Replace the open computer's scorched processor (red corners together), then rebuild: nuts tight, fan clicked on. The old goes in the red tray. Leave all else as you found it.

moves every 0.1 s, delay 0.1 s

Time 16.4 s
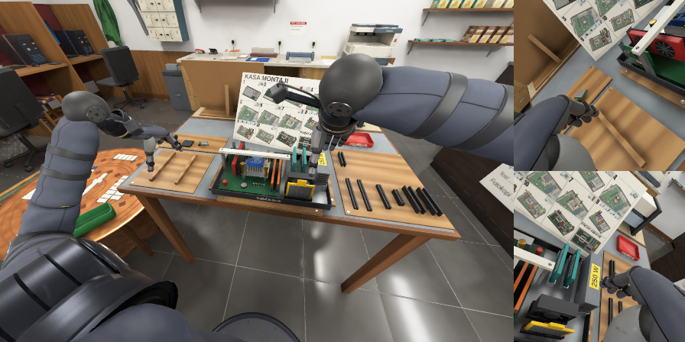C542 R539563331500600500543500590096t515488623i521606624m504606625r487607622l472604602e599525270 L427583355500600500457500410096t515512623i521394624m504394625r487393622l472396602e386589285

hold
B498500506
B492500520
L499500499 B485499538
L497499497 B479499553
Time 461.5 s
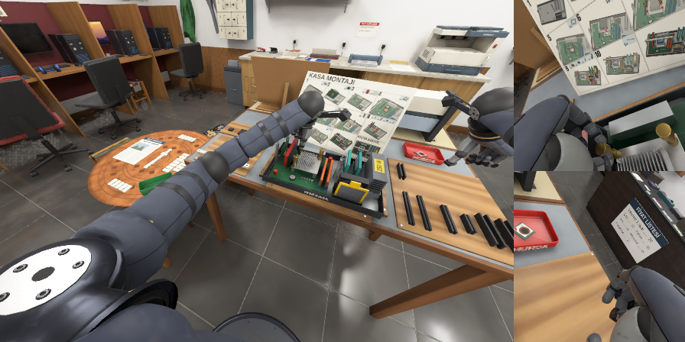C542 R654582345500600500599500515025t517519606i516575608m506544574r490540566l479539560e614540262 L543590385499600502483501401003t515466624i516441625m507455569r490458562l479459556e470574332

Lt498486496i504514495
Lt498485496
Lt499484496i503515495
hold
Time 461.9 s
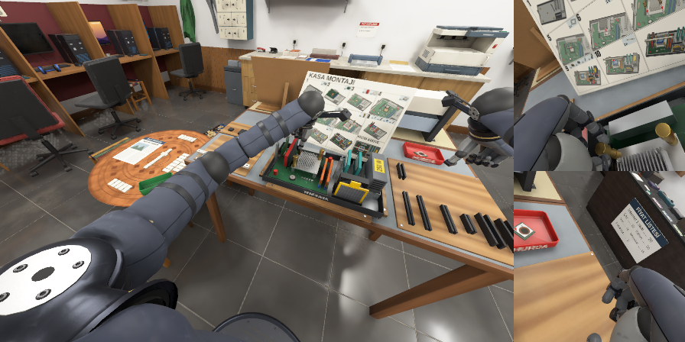C542 R654582345500600500599500515025t517519606i516575608m506544574r490540566l479539560e614540262 L543590385499600502483501401001t511465624i520442625m507455569r490458562l479459556e470574332

Lt502484497i500514496
Lt496497500i502502500
Lt495499500i503500500
Lt495501499i505498499
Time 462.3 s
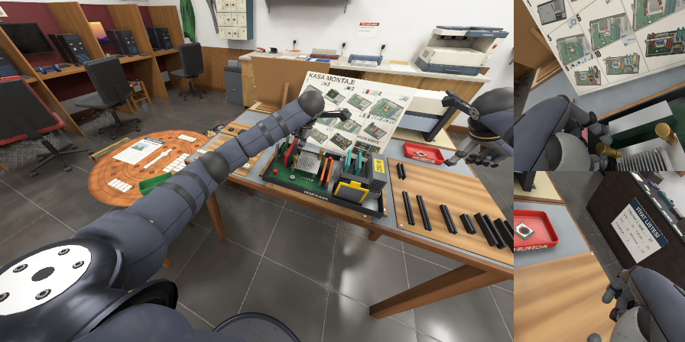C542 R654582345500600500599500515025t517519606i516575608m506544574r490540566l479539560e614540262 L543590385499600502483501401000t506464625i524444626m507455569r490458562l479459556e470574332

Lt498502499i503497499
Lt503505500i498494500
Lt509507500i491493500
Lt513506500i488495500
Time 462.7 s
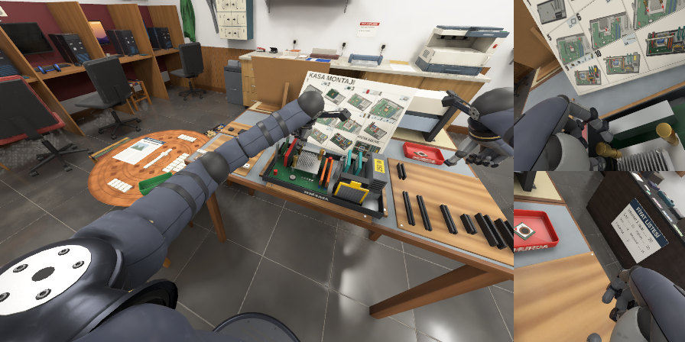C542 R654582345500600500599500515025t517519606i516575608m506544574r490540566l479539560e614540262 L543590385499600502483501401004t505466624i526439625m507455569r490458562l479459556e470574332

Lt510502500i491499500
Lt506495499i496506499
Lt502487498i501513498
Lt501484496i502515496
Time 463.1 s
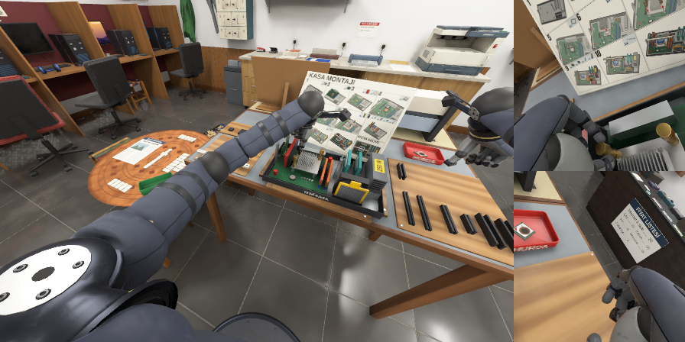C542 R654582345500600500599500515025t517519606i516575608m506544574r490540566l479539560e614540262 L543590385499600502483501401006t516468624i516439625m507455569r490458562l479459556e470574332

Lt497487496i502514496
Lt497487496
Lt497487496i503514496
Lt498486496i504514495
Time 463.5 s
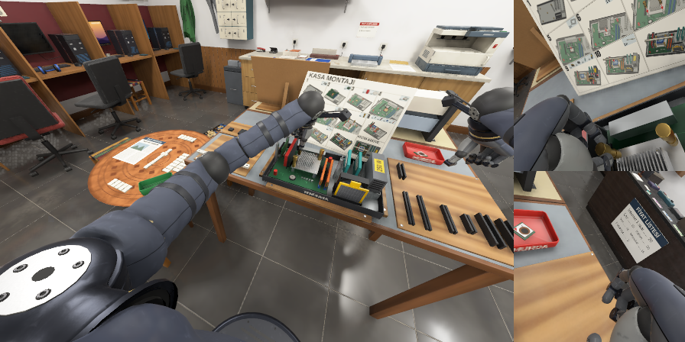C542 R654582345500600500599500515025t517519606i516575608m506544574r490540566l479539560e614540262 L543590385499600502483501401003t514466624i516441625m507455569r490458562l479459556e470574332

Lt498485496
Lt499484496i503514495
hold
Lt501484497i501514496
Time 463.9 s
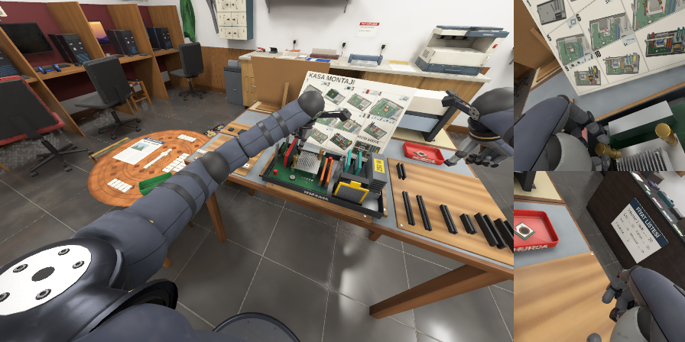C542 R654582345500600500599500515025t517519606i516575608m506544574r490540566l479539560e614540262 L543590385499600502483501401001t510465624i521442625m507455569r490458562l479459556e470574332

Lt503484497
Lt496498500i504501500
Lt495500499i505498499
Lt495502499
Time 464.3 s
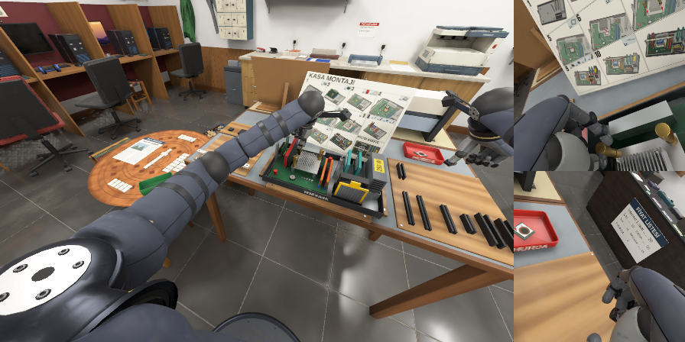C542 R654582345500600500599500515025t517519606i516575608m506544574r490540566l479539560e614540262 L543590385499600502483501401000t505463625i525444626m507455569r490458562l479459556e470574332

Lt500504499i500495500
Lt507506500i494493501
Lt512506500i489494500
Lt512504500i489496500
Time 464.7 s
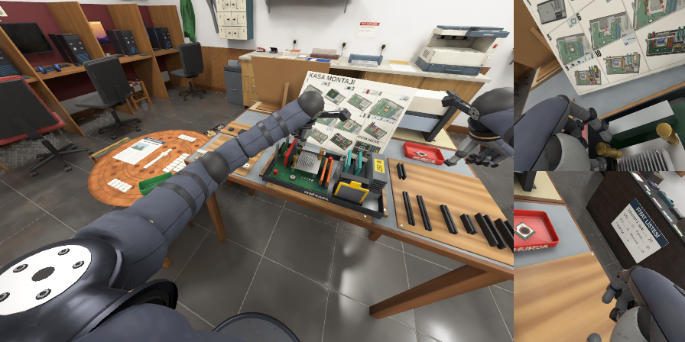C542 R654582345500600500599500515025t517519606i516575608m506544574r490540566l479539560e614540262 L543590385499600502483501401006t507468624i524438626m507455569r490458562l479459556e470574332

Lt508498499i494503499
Lt504490498i499510498
Lt501485497i502516497
Lt497486497i502514497
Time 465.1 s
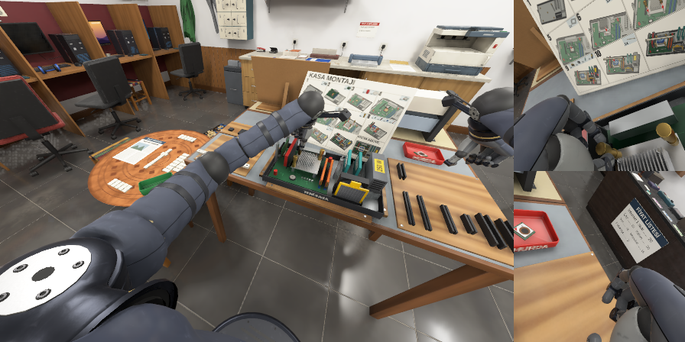C542 R654582345500600500599500515025t517519606i516575608m506544574r490540566l479539560e614540262 L543590385499600502483501401004t517466624i516440625m507455569r490458562l479459556e470574332

hold
Li502514495
Lt498486496i503514495
hold
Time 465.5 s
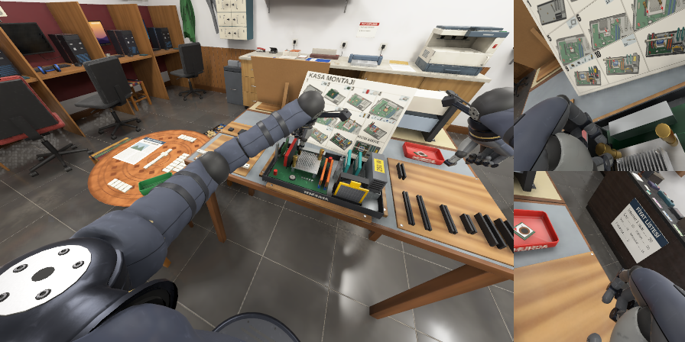C542 R654582345500600500599500515025t517519606i516575608m506544574r490540566l479539560e614540262 L543590385499600502483502401003t514466624i516441626m507455569r490458562l479459556e470574332

Lt498485496i504514495
Lt499484496i503515495
Lt500484496
Li500514495
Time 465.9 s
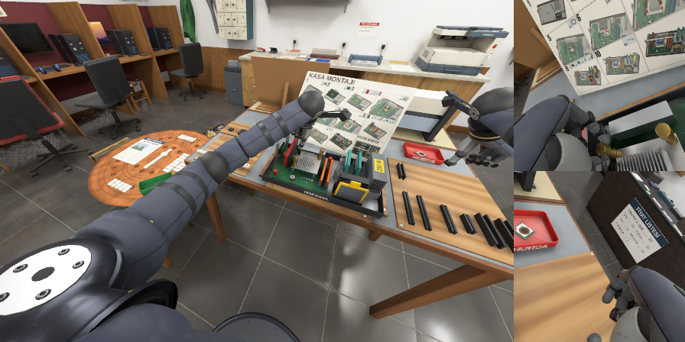C542 R654582345500600500599500515025t517519606i516575608m506544574r490540566l479539560e614540262 L543590385499600502483501401000t509464624i522443625m507455569r490458562l479459556e470574332

Lt496497500i502501500
Lt495499500i504499500
Lt495501500i505497500
Lt499503500i502496500
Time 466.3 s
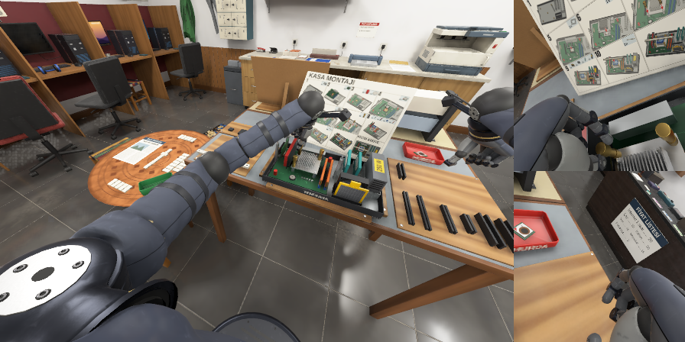C542 R654582345500600500599500515025t517519606i516575608m506544574r490540566l479539560e614540262 L543590385499600502483501401000t504463624i526444625m507455569r490458562l479459556e470574332

Lt504506500i496494500
Lt510507500i490494500
Lt512505500i488495500
Lt509500499i492500499
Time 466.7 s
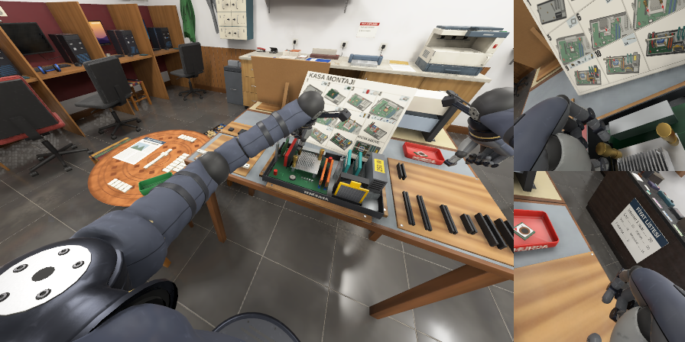C542 R654582345500600500599500515025t517519606i516575608m506544574r490540566l479539560e614540262 L543590385499600502483501401008t509469624i521437625m507455569r490458562l479459556e470574332

Lt505493498i497507498
Lt502486497i501514497
Lt501485497i502515497
Lt498487497
